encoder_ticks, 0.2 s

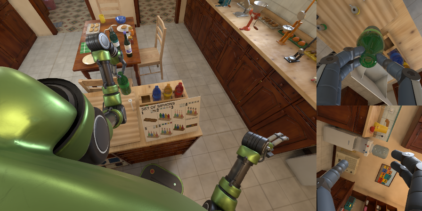R joints 9 -7 122 -34 -92 20, 514 -435 300, 64 -73 -24, 42 7 90, 80, tips 0 -49 146, 12 48 147, -12 48 147. L joints 38 30 112 28 -112 151, 502 500 393, -6 1 -100, 99 -14 -6, 19, tips 0 19 144, 12 -16 146, -12 -17 146. Torso joints 793. Base. Camera 96 33 934, 47 24 -85, 45 -89 0
2146,1974,3431,1659,997,2270,80,0,-49,146,12,48,147,-12,48,147,2483,2386,3320,2361,775,3766,19,0,19,144,12,-16,146,-12,-17,146,793,0,0,2048

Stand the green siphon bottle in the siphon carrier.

2147,1973,3432,1659,998,2270,80,0,-48,146,12,49,147,-12,49,147,2395,2378,3287,2308,838,3803,4,0,-4,134,12,3,138,-12,2,139,793,0,0,2048
